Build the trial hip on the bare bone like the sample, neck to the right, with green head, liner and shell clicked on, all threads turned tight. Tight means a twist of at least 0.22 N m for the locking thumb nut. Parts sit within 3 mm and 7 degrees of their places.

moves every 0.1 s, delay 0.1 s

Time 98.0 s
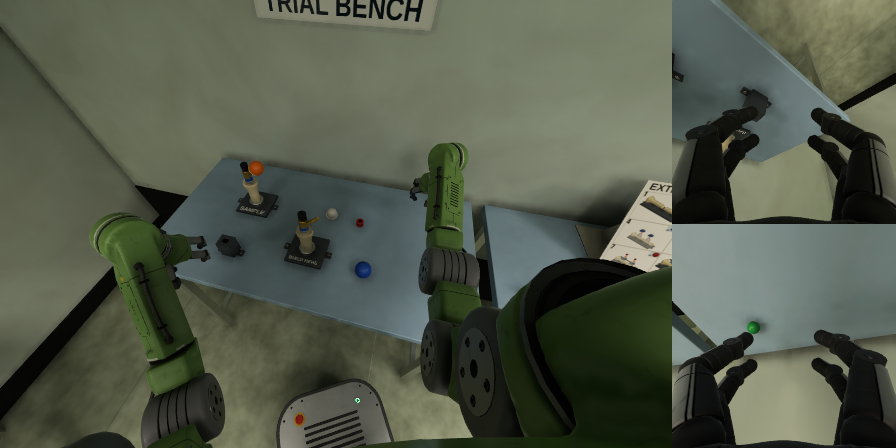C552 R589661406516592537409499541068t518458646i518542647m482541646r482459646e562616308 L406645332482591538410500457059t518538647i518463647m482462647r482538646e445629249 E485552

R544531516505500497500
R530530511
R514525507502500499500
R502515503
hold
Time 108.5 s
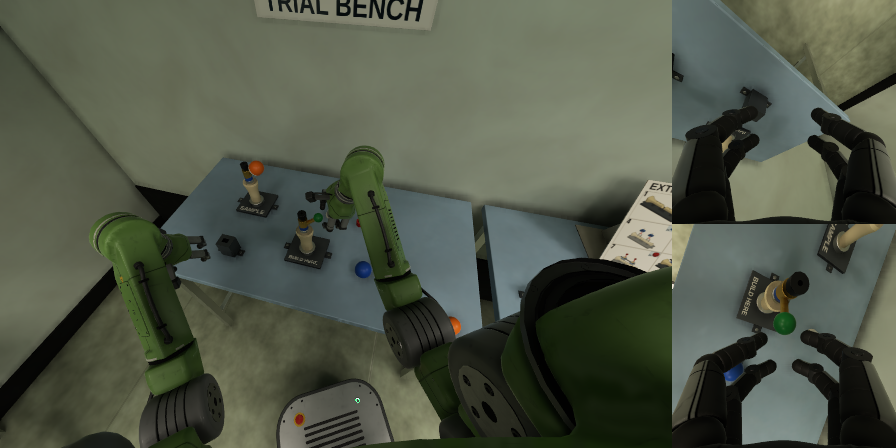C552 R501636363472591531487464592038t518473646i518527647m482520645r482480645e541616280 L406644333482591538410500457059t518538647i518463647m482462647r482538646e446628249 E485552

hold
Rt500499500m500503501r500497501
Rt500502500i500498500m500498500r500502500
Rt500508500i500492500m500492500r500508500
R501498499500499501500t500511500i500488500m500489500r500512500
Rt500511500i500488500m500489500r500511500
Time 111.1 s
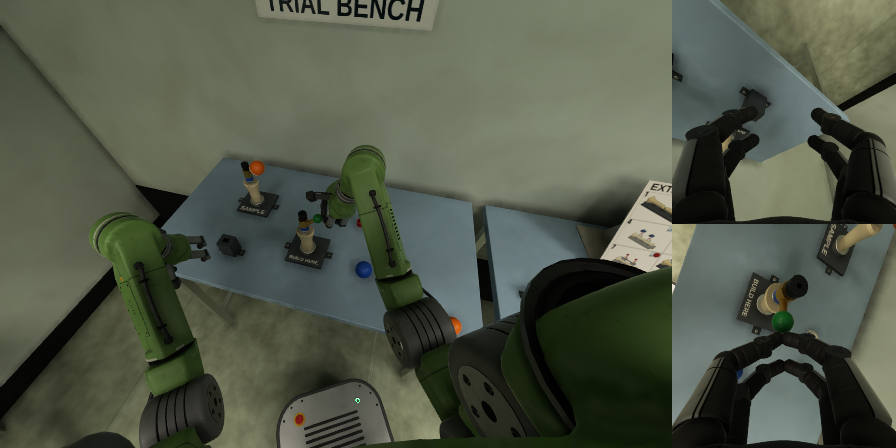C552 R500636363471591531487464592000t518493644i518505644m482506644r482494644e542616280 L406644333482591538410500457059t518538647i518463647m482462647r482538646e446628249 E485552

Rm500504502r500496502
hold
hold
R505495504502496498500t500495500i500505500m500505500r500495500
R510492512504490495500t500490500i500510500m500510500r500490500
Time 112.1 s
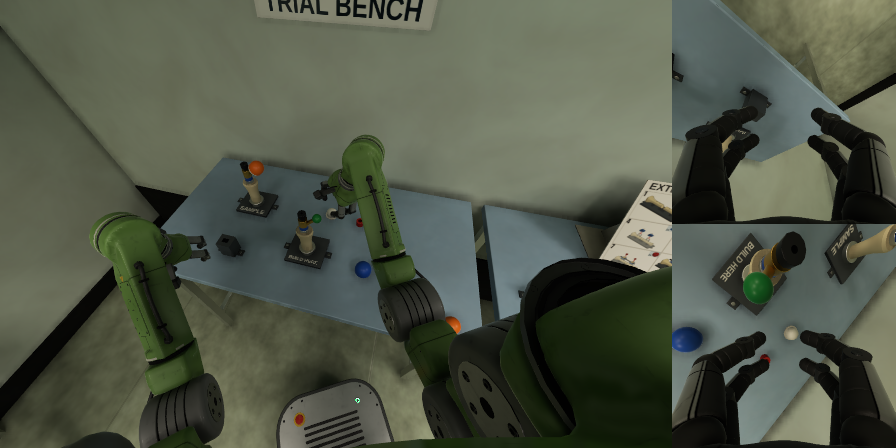C552 R503639379476591534447458574043t518470646i518529647m482529646r482471646e539617292 L406645333482591538410500457059t518538647i518463647m482462647r482538646e446628249 E485552

R496534545516455476500
R496538543516456475500
R495542540514458476500
R495545533511464478500
R496544525509472483500
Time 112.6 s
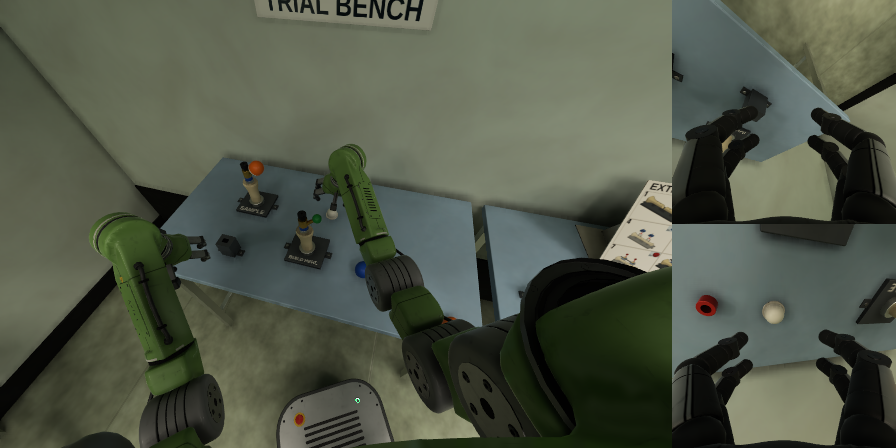C552 R501659403484590541402482501079t518452646i518547647m482547646r482452646e534620306 L406644332482591538410500457059t518538647i518463647m482462647r482538646e446628249 E485552

R498537515506483490500
R499527507504493496500
R500514501502498499500
hold
R500500499
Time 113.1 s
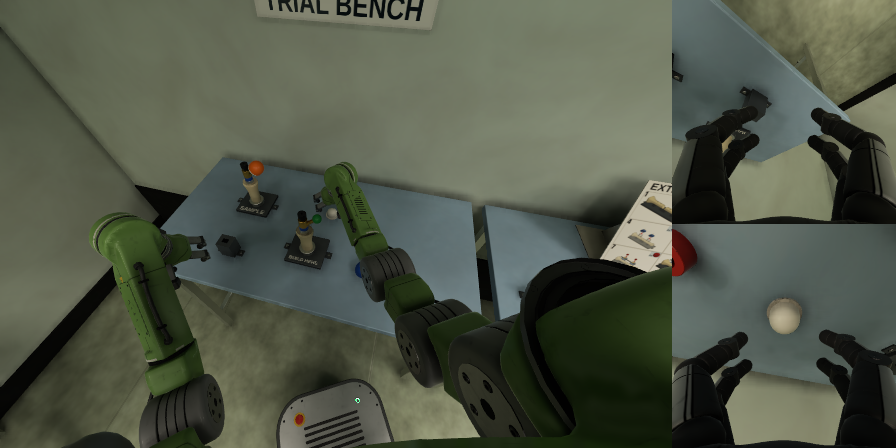C552 R500675411487588545404500473080t518452646i518548647m482548646r482452646e533621309 L406645332482591538410500457059t518538647i518463647m482462647r482538646e446628249 E485552

R500500499
hold
hold
R500508499t500506500i500494500m500494500r500506500
R499516499t500512500i500489500m500489500r500511500
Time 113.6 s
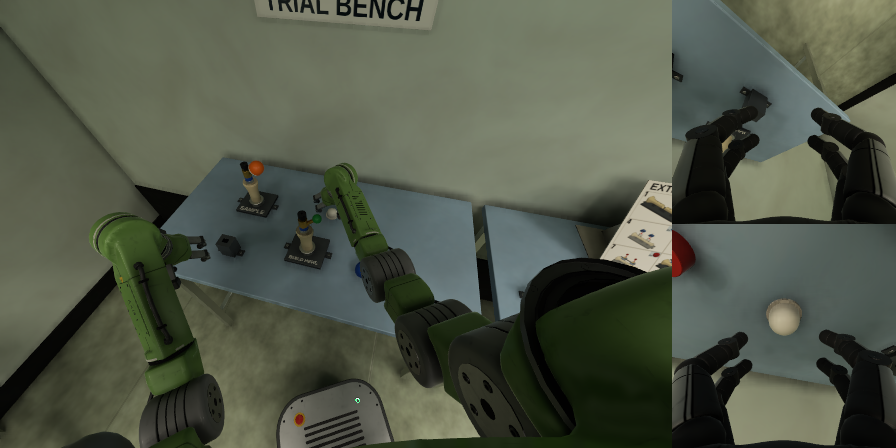C552 R499676411487588545404500473079t518452646i518547647m482548646r482452646e533621309 L406645332482591538410500457059t518538647i518463647m482462647r482538646e446628249 E485552

R499519499t500512500i500488500m500488500r500512500
R500514499t500512500i500488500m500488500r500512500
R500508499t500511500i500488500m500488500r500512500
Rt500512500i500488500m500488500r500512500
Rt500512500i500488500m500488500r500512500
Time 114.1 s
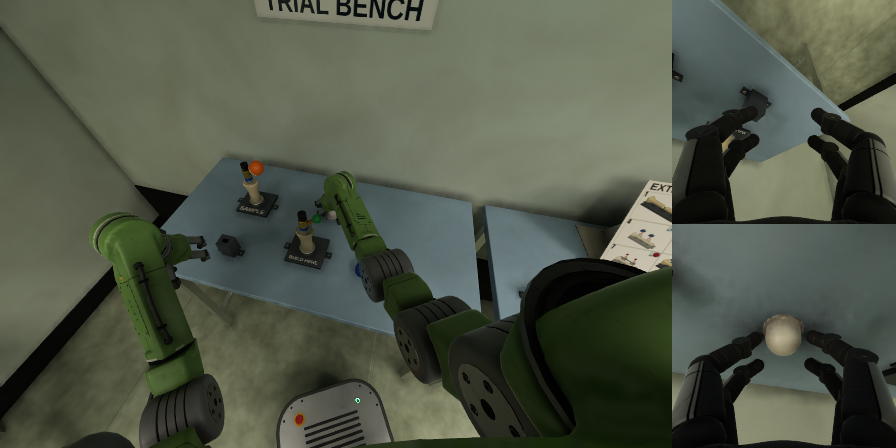C552 R499683411487588545404500473044t518470647i518531647m482531647r482469647e532622310 L406645332482591538410500457059t518538647i518463647m482462647r482538646e446628249 E485552

R501499498t500511500i500488500m500488500r500512500
Rt500508497i500486496m500488496r500512496
R501498499t500526487i500460479m500466482r500534482
R501487499500502501500t500541473i500443457m500452462r500548462
R501473496499506503500t500545469i500442452m500458463r500543463
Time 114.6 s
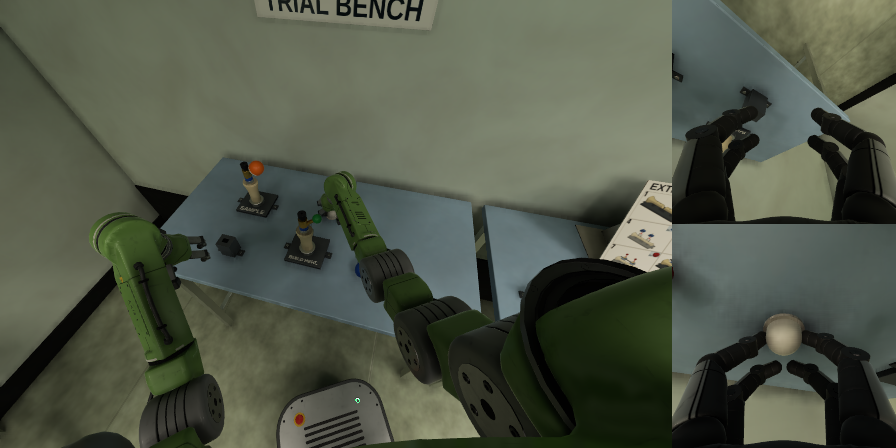C552 R499682411487588545404500473033t518476646i518525646m482505639r482495639e532622310 L406645332482591538410500457059t518538647i518463647m482462647r482538646e446628249 E485552

R503457488496515509500t500547468i500439449m500462467r500539467
R506447478493525515500t501546470m500462469r500538469
R509441469491535521500t501544472i500437448
R511443462488541524500m500462468
R512447456486544525500
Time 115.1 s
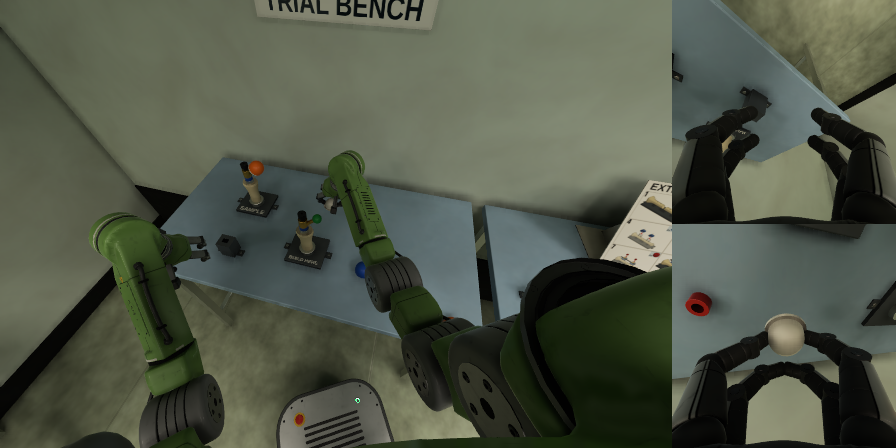C552 R502658401483589542404475514031t519479644i518527646m482504639r482496639e535621304 L406645332482591538410500457059t518538647i518463647m482462647r482538646e446628249 E485552

R512450453484546525500
R511454449483546524500
R509458447484544522500e509487474
R505466445485538518500
R500474449487530514500
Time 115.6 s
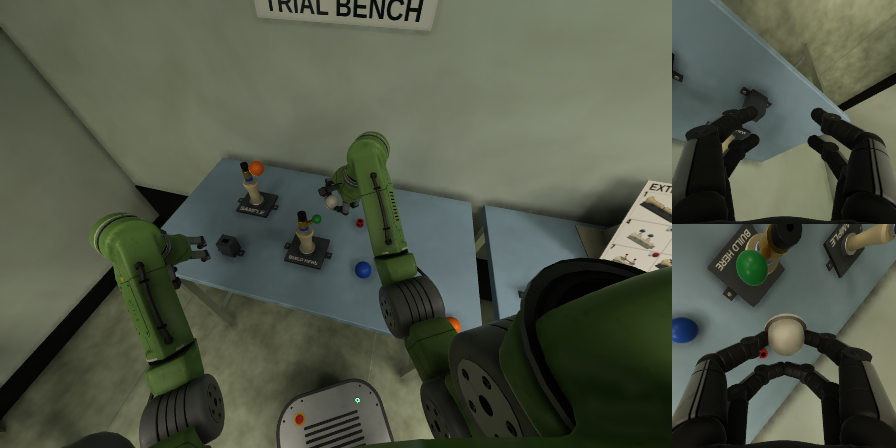C552 R507635376476590535460458581031t519479644i518527646m482504639r482496639e540617291 L406645332482591538410500457059t518538647i518463647m482462647r482538646e446629249 E485552

R494490462491519509500
R489503477495510505500
R491508490497505502500
R496504497
hold
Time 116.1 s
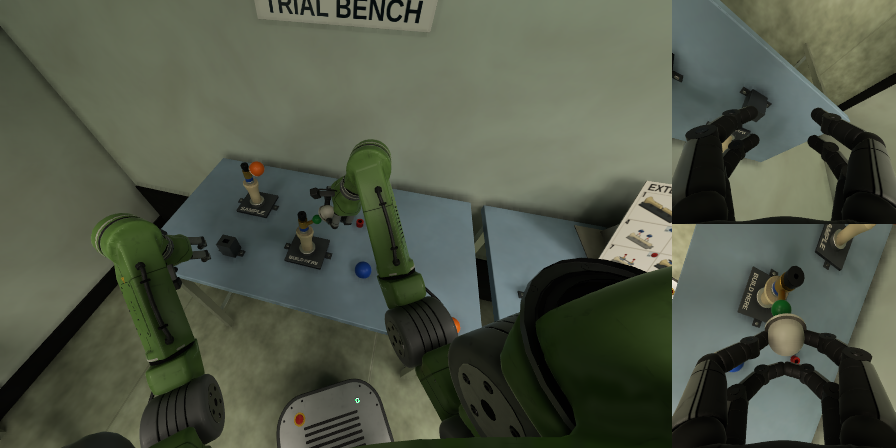C552 R504633363474591532487464592031t519479644i518527646m482504639r482496639e542615280 L406645333482591538410500457059t518538647i518463647m482462647r482538646e446628249 E485552

hold
hold
hold
hold
Rt499543473i501437447m500462467r500538467
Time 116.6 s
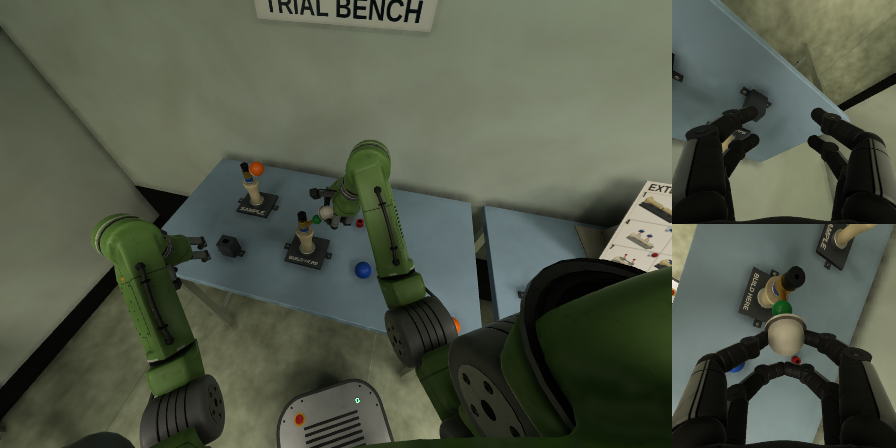C552 R504633362474591531487464593031t519479644i518527646m482504639r482496639e542615280 L406645333482591538410500457059t518538647i518463647m482462647r482538646e446628249 E485552

hold
hold
R494506498502501502500
R488513497504502504500
R486516498503502503500
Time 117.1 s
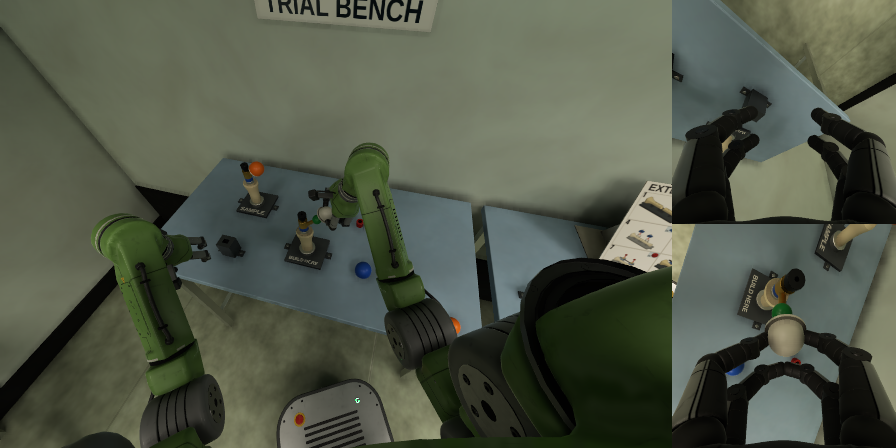C552 R502635362473590533488463592031t518479644i518526646m482504639r482496639e542616279 L406645332482591538410500457059t518538647i518463647m482462647r482538646e446628249 E485552

R488513501
R488512502
R489511503
R490510502
R491509502
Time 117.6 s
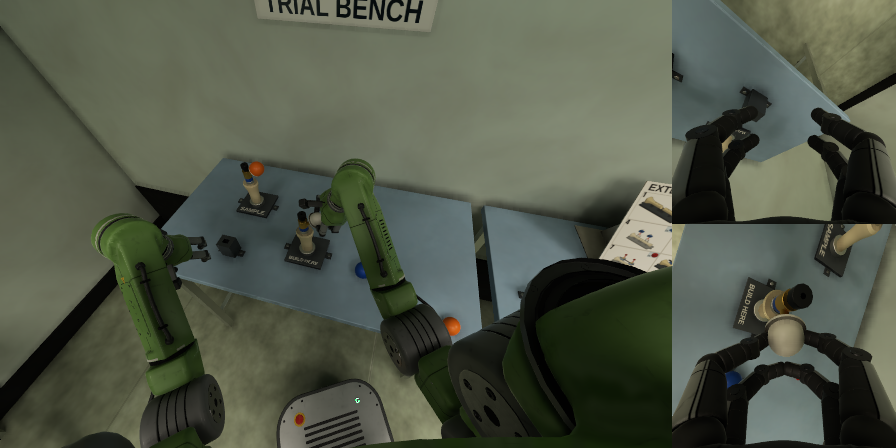C552 R495642363472589535490461592031t518479644i518527646m482504639r482496639e541620278 L406645333482591538410500457059t518538647i518463647m482462647r482538646e446628249 E485552

R489513501500500501500
R486516502t501544471i500437450
R487515502
hold
R491510502
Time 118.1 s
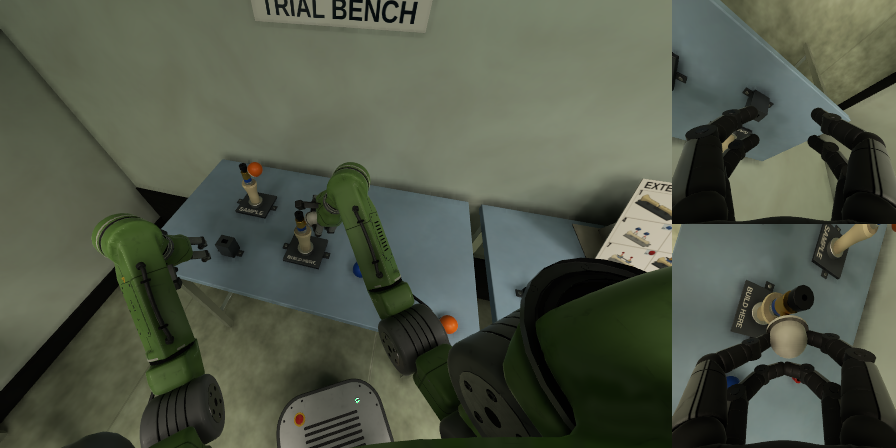C551 R492643365470588537492459591031t517482643i518529645m482504639r482496639e538622280 L405645333482590539410500457059t518538647i518463647m482462647r482538646e443629251 E485552

R495506502
R499502501498498498500
R501499500499497498500
R501498500
hold
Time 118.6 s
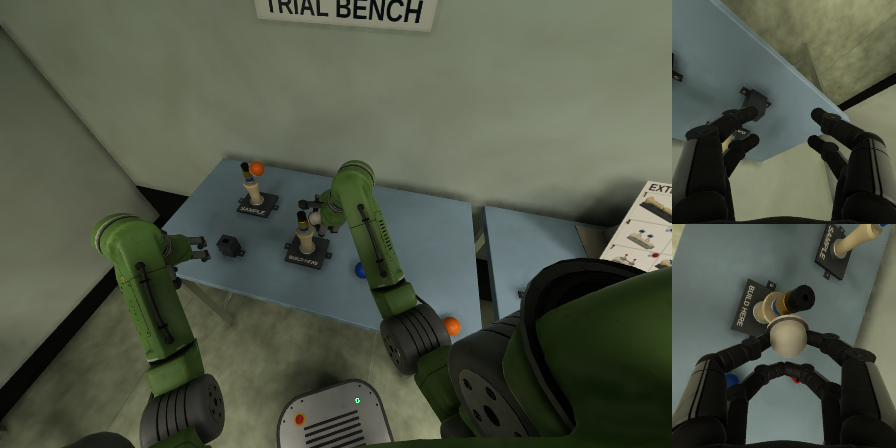C552 R495642364470589535489460591031t518482643i518529645m482504639r482496639e541621278 L406645333482591538410500457059t518538647i518463647m482462647r482538646e446628249 E485552

hold
Rt501533482i500445468m500469477r500531477
R501497498t500512496i500478494m500488494r500512494
R507490497500499500500t500499500i500500501m500500501r500500501
R516483496500499499500i500501500m500501500r500499500
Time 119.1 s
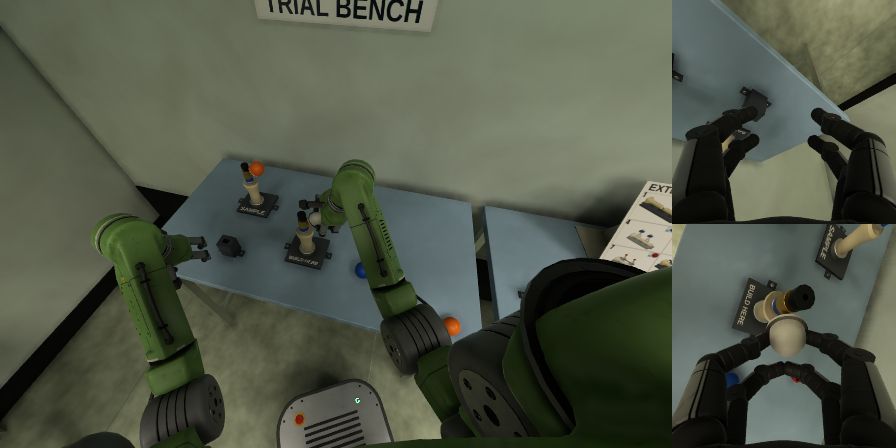C552 R496642363470589534488461591033t518480644i518529646m482505640r482495640e541621278 L406645333482591538410500457059t518538647i518463647m482462647r482538646e446628249 E485552

R532476497501497497500t500500499i500502500
R547478499501496494500t500496500i500504500m500504500r500496500
R557484503502494492500t500488502i500510500m500520504r500480504e511495505
R562493505502493491500t500481503i500515500m500528505r500472505
R563500505501492490500t500478503i500518500m500531505r500469505
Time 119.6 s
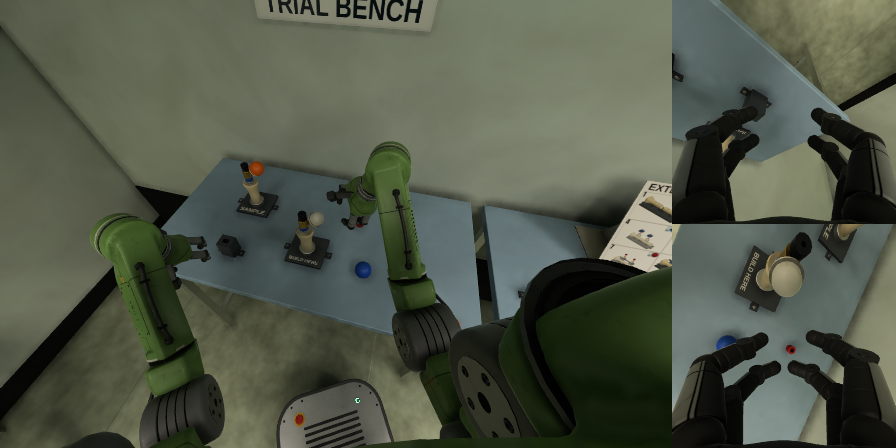C552 R516632364475590535478460589046t518473644i518535646m482517643r482484643e545616279 L406645333482591538410500457059t518538647i518463647m482462647r482538646e446628249 E485552

R563504502501492489500t500479501i500519500m500527502r500473502
R563508497501491488500t500484500i500515500m500521501r500479501
R561510492501491487500t500492500i500508500
R561513487501490487500i500502500m500507500r500493500
R559516483500490487500i500498500e509516492 Le500499501
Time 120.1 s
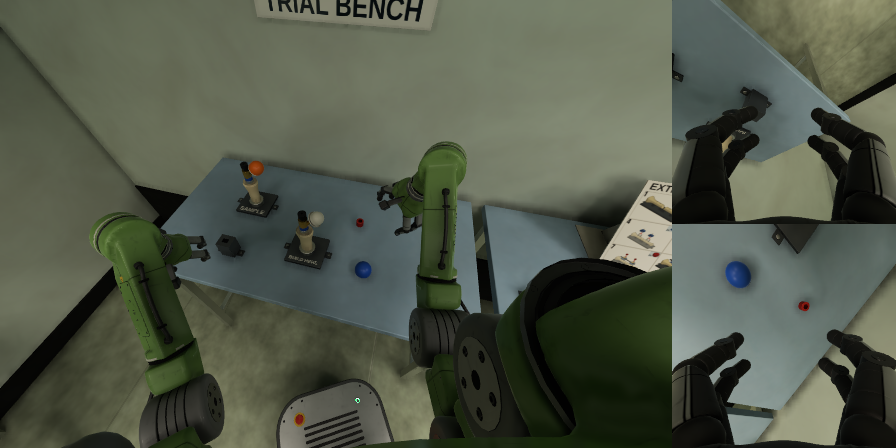C552 R549635364488593534457464583094t518447647i518556647m482551647r482449647e552617278 L406645333482591538410500457059t518538647i518463647m482462647r482538646e446628249 E485552

R558518480500490487500i500497500
R556519479499490487500i500497500
R555520477499490487500
R555521475499490487500
R554522474498491487500
